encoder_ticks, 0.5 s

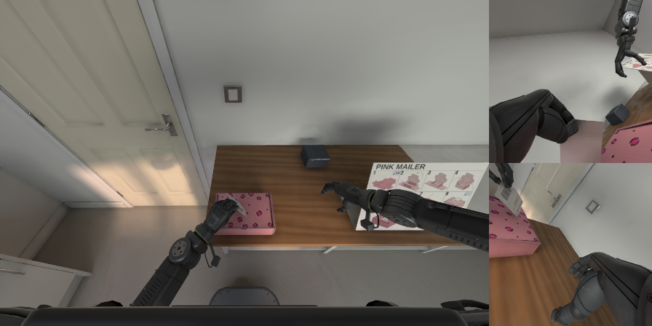R joints -11 92 -24 123 44 -15 32, 410 -313 1043, 15 9 -99, 86 49 17, 62, tips 12 2 104, 18 77 105, 4 76 105, -11 77 102, -23 78 91. L joints -23 19 -22 118 117 -13 -110, 387 29 1034, 65 -53 -54, -42 35 -84, 0, tips 12 -36 103, 14 -43 105, 4 -43 105, -10 -43 101, -23 -41 92. Torso joints 902. Base. Head 0 49. Camera 130 -2 1569, 66 0 -75, 0 -100 0
1920,3094,1774,3453,2550,1878,2407,62,12,2,104,18,77,105,4,76,105,-11,77,102,-23,78,91,1786,2259,1803,3389,3384,1896,798,0,12,-36,103,14,-43,105,4,-43,105,-10,-43,101,-23,-41,92,902,0,0,2048,2048,2603

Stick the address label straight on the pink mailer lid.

1921,3095,1773,3453,2548,1880,2410,62,12,2,104,18,77,105,4,76,106,-11,77,102,-23,78,90,1765,2244,1789,3399,3395,1881,759,0,16,-48,98,16,-32,100,4,-40,103,-10,-43,101,-23,-41,92,902,0,0,2048,2048,2603
